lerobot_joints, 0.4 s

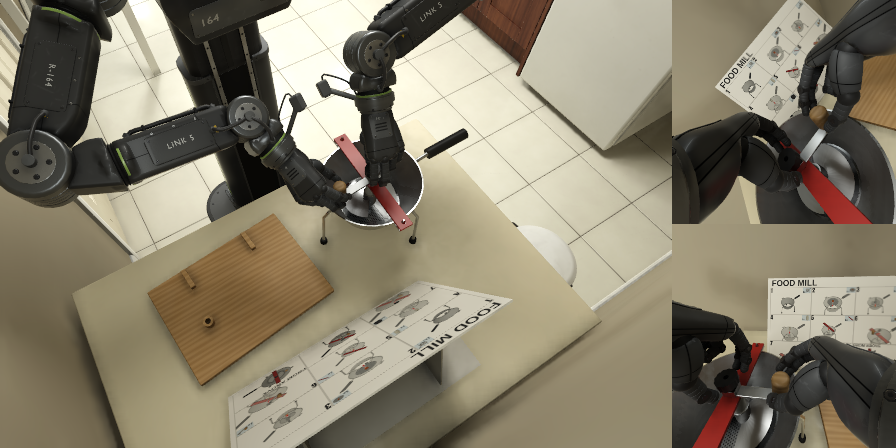R joints 68 42 -96 128 13 -63 132, 459 -7 183, 16 65 -75, 97 -24 0, 28, tips 13 19 105, 20 60 106, 5 60 105, -9 34 55, -18 33 50. L joints 92 39 -109 126 43 -66 83, 459 63 186, 0 0 -100, -95 30 0, 34, tips 12 -16 105, 20 -63 105, 5 -63 106, -8 -34 56, -18 -33 50. Torso joints 803. Base. Camera 827 -235 857, -41 24 -88, 53 85 -1
{"right_j1.pos": 68.0, "right_j2.pos": 42.2, "right_j3.pos": -95.6, "right_j4.pos": 128.4, "right_j5.pos": 12.9, "right_j6.pos": -63.3, "right_j7.pos": 132.0, "right_grip.pos": 35, "right_thumb_x.pos": 12.7, "right_thumb_y.pos": 19.2, "right_thumb_z.pos": 104.5, "right_index_x.pos": 20.2, "right_index_y.pos": 60.1, "right_index_z.pos": 105.7, "right_middle_x.pos": 5.0, "right_middle_y.pos": 59.7, "right_middle_z.pos": 105.4, "right_ring_x.pos": -8.7, "right_ring_y.pos": 33.8, "right_ring_z.pos": 55.0, "right_little_x.pos": -18.3, "right_little_y.pos": 32.7, "right_little_z.pos": 50.0, "left_j1.pos": 92.4, "left_j2.pos": 39.0, "left_j3.pos": -108.8, "left_j4.pos": 125.6, "left_j5.pos": 42.9, "left_j6.pos": -66.1, "left_j7.pos": 83.4, "left_grip.pos": 43, "left_thumb_x.pos": 12.3, "left_thumb_y.pos": -16.1, "left_thumb_z.pos": 104.7, "left_index_x.pos": 19.9, "left_index_y.pos": -63.0, "left_index_z.pos": 105.1, "left_middle_x.pos": 4.8, "left_middle_y.pos": -63.0, "left_middle_z.pos": 105.6, "left_ring_x.pos": -8.1, "left_ring_y.pos": -33.7, "left_ring_z.pos": 55.8, "left_little_x.pos": -17.7, "left_little_y.pos": -32.5, "left_little_z.pos": 49.9, "t1.pos": 802.7, "forward.pos": 0.0, "left.pos": 0.0, "turn_left.pos": 0.0}

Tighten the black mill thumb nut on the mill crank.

{"right_j1.pos": 68.1, "right_j2.pos": 42.2, "right_j3.pos": -95.6, "right_j4.pos": 128.4, "right_j5.pos": 13.0, "right_j6.pos": -63.3, "right_j7.pos": 132.0, "right_grip.pos": 35, "right_thumb_x.pos": 13.0, "right_thumb_y.pos": 19.1, "right_thumb_z.pos": 104.5, "right_index_x.pos": 20.1, "right_index_y.pos": 60.2, "right_index_z.pos": 105.7, "right_middle_x.pos": 4.9, "right_middle_y.pos": 59.7, "right_middle_z.pos": 105.4, "right_ring_x.pos": -8.8, "right_ring_y.pos": 33.8, "right_ring_z.pos": 55.1, "right_little_x.pos": -18.0, "right_little_y.pos": 32.7, "right_little_z.pos": 50.1, "left_j1.pos": 92.3, "left_j2.pos": 39.3, "left_j3.pos": -108.9, "left_j4.pos": 125.5, "left_j5.pos": 42.8, "left_j6.pos": -65.9, "left_j7.pos": 83.2, "left_grip.pos": 42, "left_thumb_x.pos": 12.3, "left_thumb_y.pos": -16.3, "left_thumb_z.pos": 104.7, "left_index_x.pos": 19.9, "left_index_y.pos": -62.9, "left_index_z.pos": 105.1, "left_middle_x.pos": 4.8, "left_middle_y.pos": -62.9, "left_middle_z.pos": 105.6, "left_ring_x.pos": -8.1, "left_ring_y.pos": -33.7, "left_ring_z.pos": 55.9, "left_little_x.pos": -17.5, "left_little_y.pos": -32.5, "left_little_z.pos": 50.0, "t1.pos": 802.7, "forward.pos": 0.0, "left.pos": 0.0, "turn_left.pos": 0.0}
